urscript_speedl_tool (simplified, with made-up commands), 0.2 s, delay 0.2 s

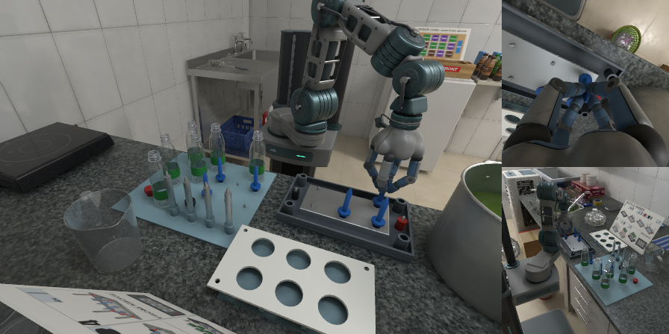R 348 381 507, 2 100 -7, 73 -6 -68, 6, tips 0 -12 156, 13 0 157, 0 13 157, -12 0 157. Base. Camera 484, 1 55 84, 100 -1 0

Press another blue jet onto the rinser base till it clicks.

speedl(in_tool([0.000, 0.000, 0.000, 0.00, 0.00, 0.00]), a=5)
rq_move(241)
set_thumb([0.000, -0.066, 0.026])
set_index([0.086, 0.000, 0.040])
set_middle([0.000, 0.087, 0.041])
set_ring([-0.087, 0.000, 0.041])
set_base([0.000, 0.000, 0.00])
